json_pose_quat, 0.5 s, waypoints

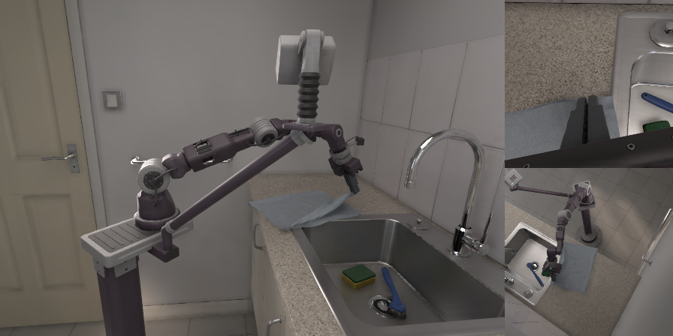R 707 -364 1005, 46 -22 -86, -43 -90 0, 2. Camera -315 -684 1359, 76 60 -27, 62 -78 2
{"arm": {"position": [0.707, -0.364, 1.005], "rotation": [0.059, 0.940, -0.215, 0.259], "gripper": 0.002}}

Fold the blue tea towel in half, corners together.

{"arm": {"position": [0.710, -0.384, 0.955], "rotation": [0.064, 0.934, -0.239, 0.258], "gripper": 0.005}}
